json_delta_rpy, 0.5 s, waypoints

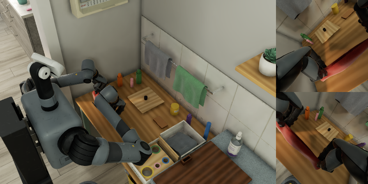R 402 137 135, -29 7 -96, 94 20 -27, 3, tips 17 31 124, 24 48 124, 6 52 124, -13 47 121. L 411 330 136, -27 7 -96, -96 0 28, 3, tips 17 -28 123, 23 -47 124, 6 -47 124, -13 -47 121. Base. Camera -88 -843 1354, 40 59 -70, 83 -56 0

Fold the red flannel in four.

{"right": {"position": {"x": -15.6, "y": -37.2, "z": 26.6}, "rotation": {"roll": -0.4, "pitch": 4.2, "yaw": 0.4}, "grip": 0.00, "thumb": {"thumb_x": 3.1, "thumb_y": 29.0, "thumb_z": -11.4}, "index": {"index_x": -1.0, "index_y": -15.1, "index_z": -7.1}, "middle": {"middle_x": 0.0, "middle_y": -7.3, "middle_z": -3.3}, "ring": {"ring_x": -0.1, "ring_y": 0.5, "ring_z": 0.3}}, "left": {"position": {"x": -15.4, "y": -37.1, "z": 28.0}, "rotation": {"roll": -0.2, "pitch": 4.0, "yaw": 0.1}, "grip": 0.00, "thumb": {"thumb_x": 2.9, "thumb_y": -25.8, "thumb_z": -8.6}, "index": {"index_x": -1.0, "index_y": 13.7, "index_z": -6.6}, "middle": {"middle_x": 0.0, "middle_y": 7.3, "middle_z": -4.0}, "ring": {"ring_x": 0.5, "ring_y": 0.1, "ring_z": 0.0}}}
